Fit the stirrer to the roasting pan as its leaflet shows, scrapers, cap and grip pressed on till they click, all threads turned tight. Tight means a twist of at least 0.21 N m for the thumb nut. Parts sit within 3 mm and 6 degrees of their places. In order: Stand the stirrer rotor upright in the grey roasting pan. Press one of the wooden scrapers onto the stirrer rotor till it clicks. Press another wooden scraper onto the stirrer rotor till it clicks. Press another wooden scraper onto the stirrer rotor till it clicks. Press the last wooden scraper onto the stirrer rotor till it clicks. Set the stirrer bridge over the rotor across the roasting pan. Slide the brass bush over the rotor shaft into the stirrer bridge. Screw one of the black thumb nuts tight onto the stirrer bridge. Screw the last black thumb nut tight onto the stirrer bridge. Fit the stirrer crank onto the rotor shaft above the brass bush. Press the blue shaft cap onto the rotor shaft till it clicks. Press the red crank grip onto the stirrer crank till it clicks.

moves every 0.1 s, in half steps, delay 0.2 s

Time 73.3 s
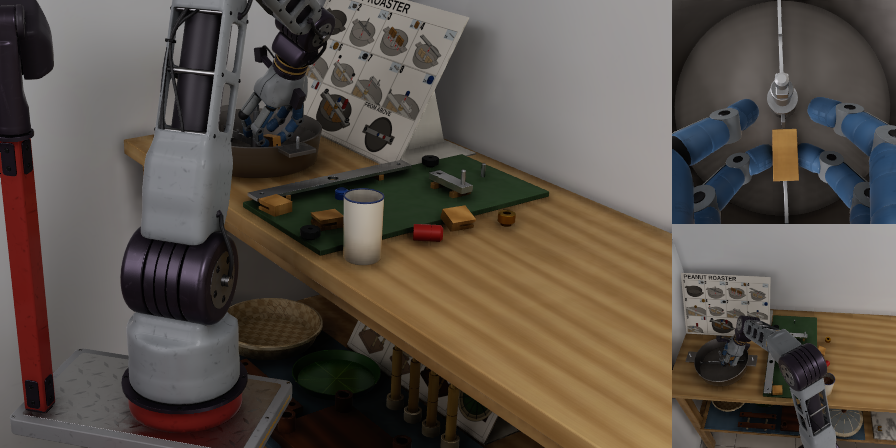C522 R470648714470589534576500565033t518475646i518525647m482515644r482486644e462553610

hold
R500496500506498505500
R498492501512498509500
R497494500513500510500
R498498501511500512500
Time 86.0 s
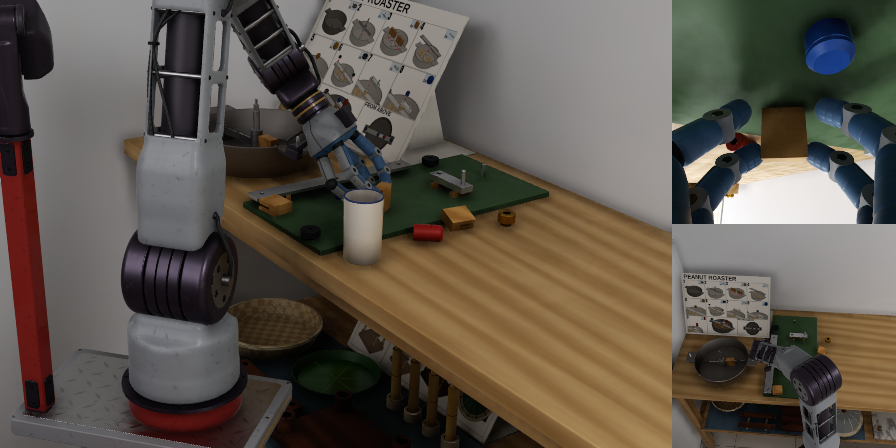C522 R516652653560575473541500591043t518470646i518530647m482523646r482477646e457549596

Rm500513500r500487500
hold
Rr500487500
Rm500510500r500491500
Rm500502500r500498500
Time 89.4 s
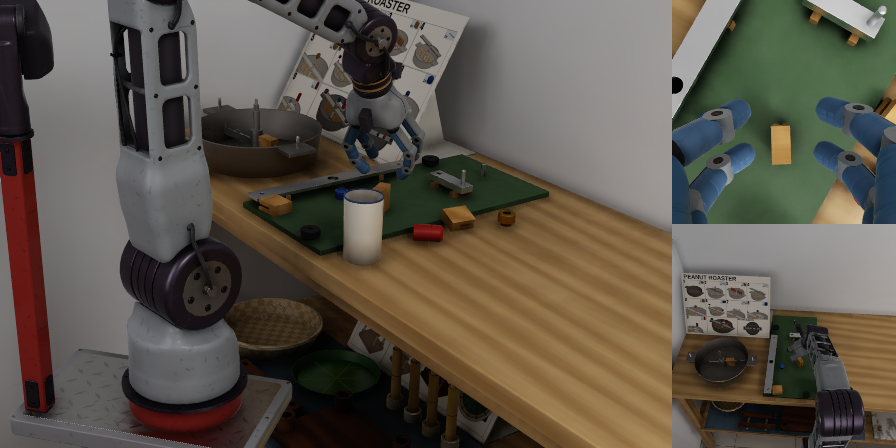C522 R522639654517591537591500458045t518469647i518530646m482530647r482469647e446547572

R495530504t500501500i500499500m500499500r500502500
R498530501t500507498i500491498m500490497r500510497
R500526500t500501500i500499500m500499500r500501500
R500518500
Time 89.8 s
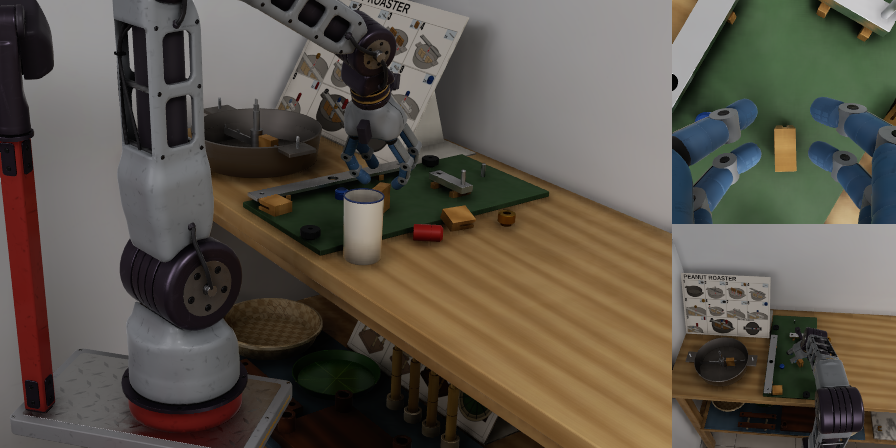C522 R522645654516591537591500459035t518475646i518526646m482525646r482475646e448547573

R500510500
hold
hold
hold
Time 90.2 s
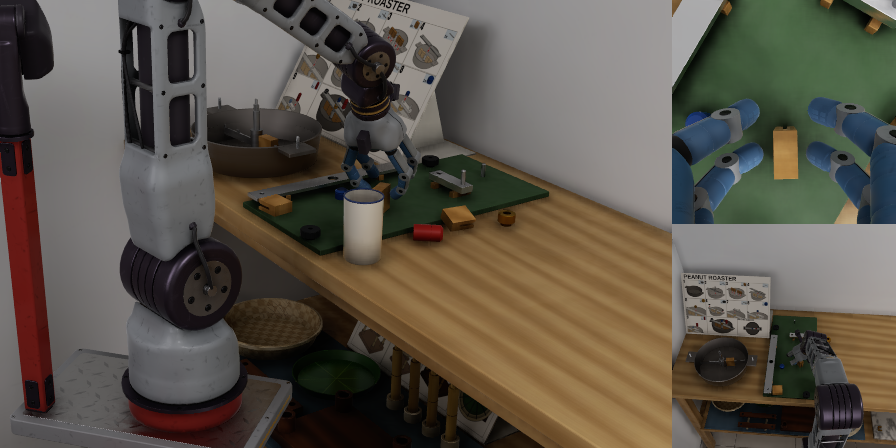C522 R522648654516591537591500459033t518475647i518525646m482525647r482475647e449547574

Rm500490501r500511501
Rm500482494r500518494
Rm500482494r500518494
Rm500482493r500518493
Rm500483492r500517492
hold
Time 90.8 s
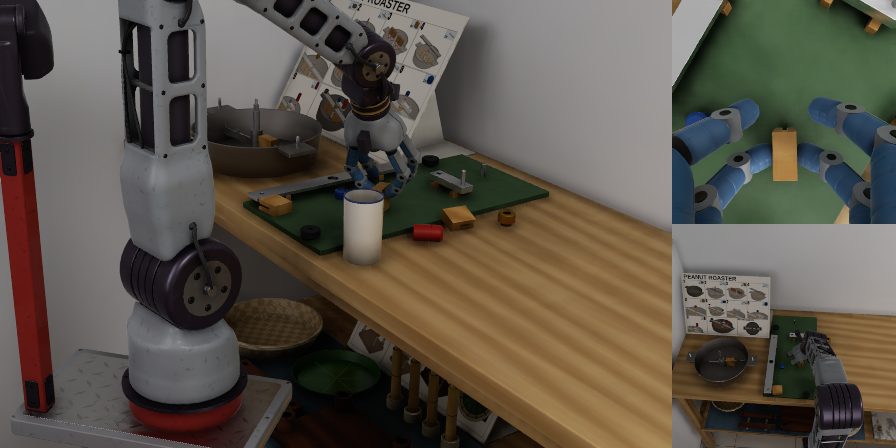C522 R522648654516591537591500459034t518475647i518525646m482515645r482486645e449547574

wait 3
R499488498
R492474496500498500500
R464454482500494500500
R436436468500490500500
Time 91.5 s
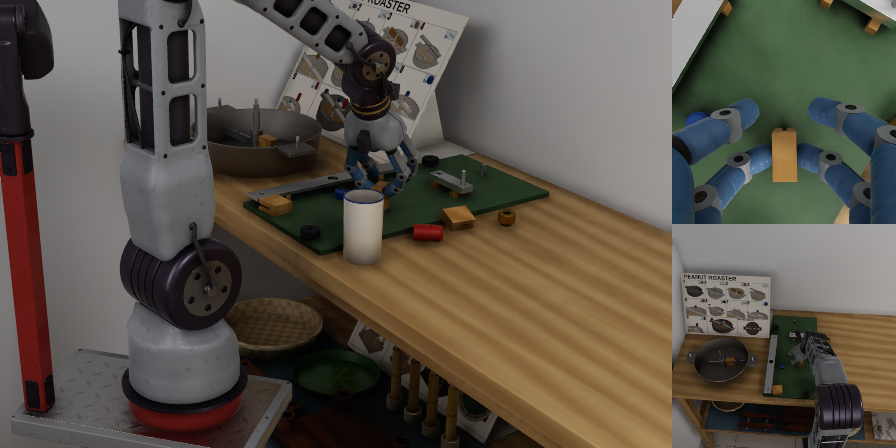C522 R522646654516591537591500459034t518475647i518525646m482514644r482486645e448547573

R420426470500486500500
R412426484500482500500
R409428499498480501500
R408432515498476501500
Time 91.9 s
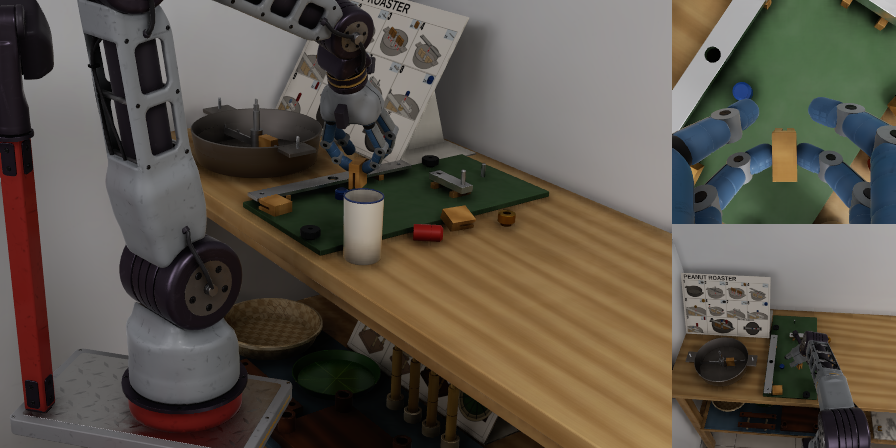C522 R507632649514591539594500467034t518475647i518525646m482514644r482486645e433550557

R409438536498472501500
R412444552501470502500
R416454568501468502500
R422464579500468503500
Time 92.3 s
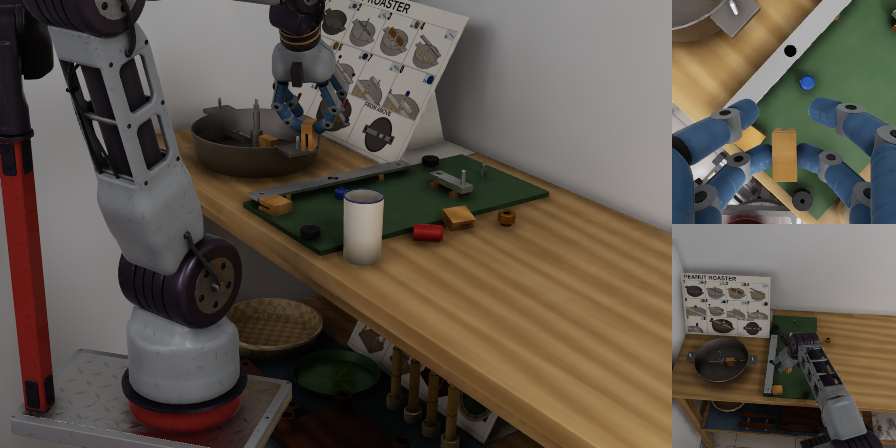C522 R490619652508591540598499482034t518475647i518525646m482514644r482486645e433552548

R428476590500468503500
R434482598501466502500
R441492605501466502500
R447502608501466502500
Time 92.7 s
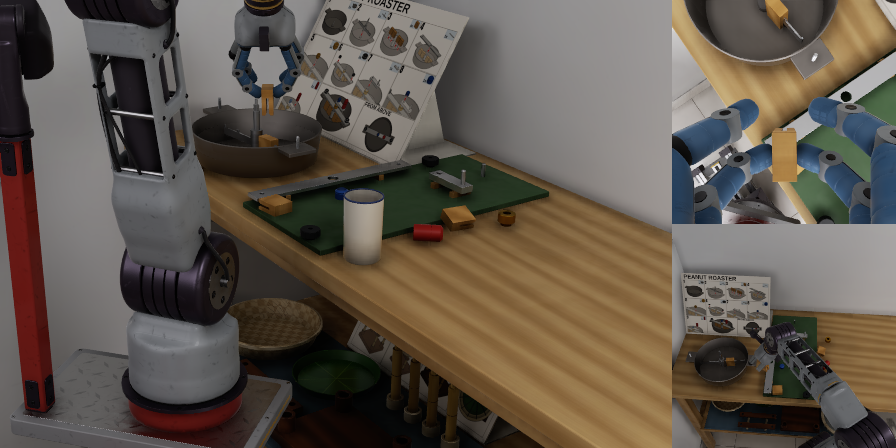C522 R471611671497592540600499509034t518475647i518525646m482514644r482486645e446548557

R453512611501466502500
R459522611500466500500
R467534613500468500500
R475544609501468502500
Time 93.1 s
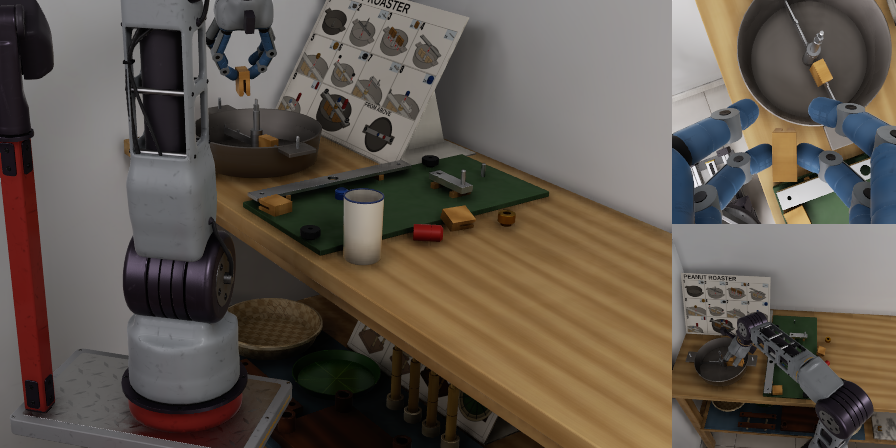C522 R460611691488592538595500530034t518475647i518525646m482514644r482486645e451547573

R486556604501470502500
R495566596501472502500
R505574579503476500500
R512574559503480500500
